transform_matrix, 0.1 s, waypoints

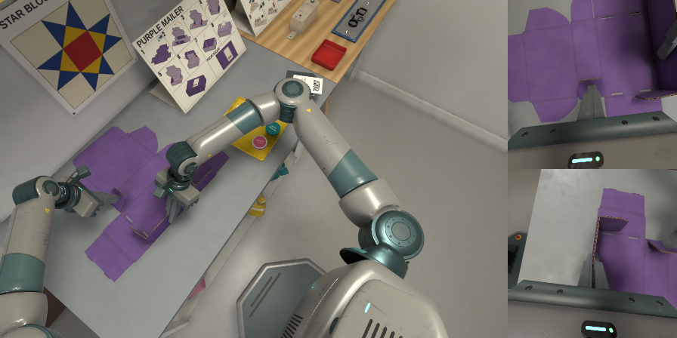R 582 23 41, 1 48 -88, 100 0 1, 3. L 767 94 50, 0 -33 -94, -100 -2 0, 0. Base. Camera 249 42 911, 24 -33 -91, -79 -62 1
right matrix: -0.009 1.000 0.008 0.582 0.878 0.004 0.479 0.023 0.479 0.012 -0.878 0.041; gripper: 0.003
left matrix: 0.016 -1.000 0.001 0.767 -0.943 -0.016 -0.333 0.094 0.333 0.004 -0.943 0.050; gripper: 0.000
base: 0.000 0.000 0.000

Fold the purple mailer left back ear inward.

right matrix: -0.012 1.000 -0.008 0.583 0.880 0.014 0.476 0.023 0.476 -0.001 -0.880 0.041; gripper: 0.000
left matrix: 0.016 -1.000 0.000 0.768 -0.975 -0.016 -0.223 0.070 0.223 0.004 -0.975 0.024
base: 0.000 0.001 0.000
